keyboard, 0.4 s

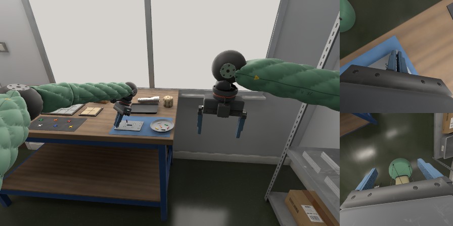R 158 318 463, 0 100 0, 98 0 -19, 110. L -303 516 827, -38 87 -33, -66 0 75, 4. Camera 549, 0 47 88, 100 0 0

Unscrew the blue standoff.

L> a1 f1 z15
